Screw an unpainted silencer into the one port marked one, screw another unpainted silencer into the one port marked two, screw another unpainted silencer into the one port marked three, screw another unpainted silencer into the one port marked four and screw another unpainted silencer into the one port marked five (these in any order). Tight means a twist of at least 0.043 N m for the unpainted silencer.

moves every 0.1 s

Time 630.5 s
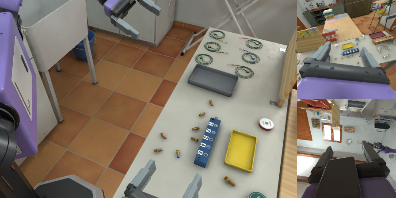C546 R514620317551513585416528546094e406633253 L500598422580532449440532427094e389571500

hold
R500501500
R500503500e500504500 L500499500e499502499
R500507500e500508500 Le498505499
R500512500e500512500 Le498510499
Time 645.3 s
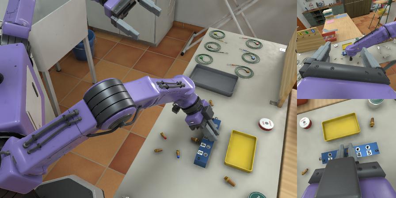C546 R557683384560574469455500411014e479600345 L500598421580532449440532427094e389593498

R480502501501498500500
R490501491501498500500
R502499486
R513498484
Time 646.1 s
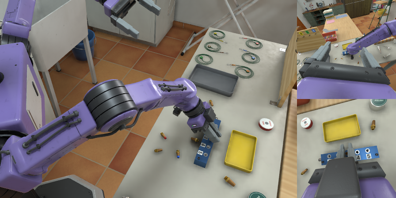C546 R561683381561574472458501409012e480599341 L500598422580532449440532427094e389594498

R498500513
R487499514499499500500
R481500516500498500500
R480501511500497500500 L498500503
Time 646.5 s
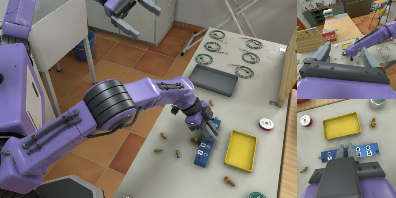C546 R557684384561574471458500409015e479599344 L500598422580532449440532427094e389594498

R481501500
R491500490
R503499486
R513499486501499500500
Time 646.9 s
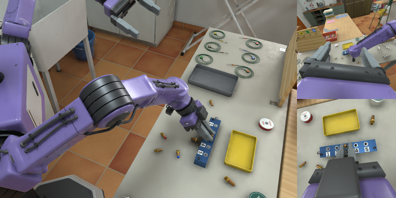C546 R555683383562574474461500408014e478596342 L500598423580532449440532426094e388594498

R519500485500499500500
R519502490
R518502501
R509501509
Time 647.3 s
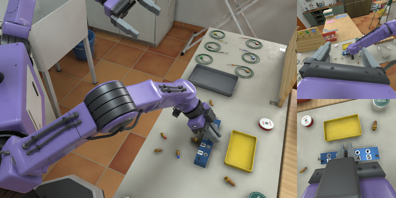C546 R561684382562574474461500408012e480599341 L500598422580532449440532427094e389593498

R497499513500499500500 L500500499
R486499513
R480500515500498500500
R480501510500498500500
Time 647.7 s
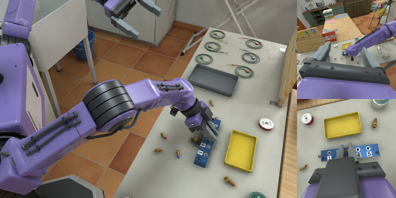C546 R557684384562574474462500408015e479599342 L500598421580532449440532427094e389593498

R482501499
R492500490501498500500
R504499486
R513499486
